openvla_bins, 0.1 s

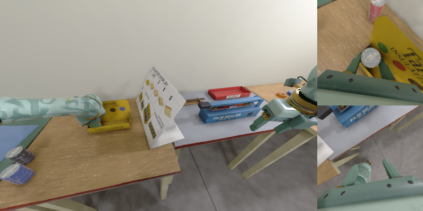R 370 78 362, 2 65 76, 99 7 -9, 70. L -358 82 580, -43 39 81, 67 -47 58, 51. Base. Camera 1363, 0 -77 -64

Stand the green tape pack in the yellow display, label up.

128 128 128 128 128 128 162 128 128 128 128 128 128 143 128 128 128
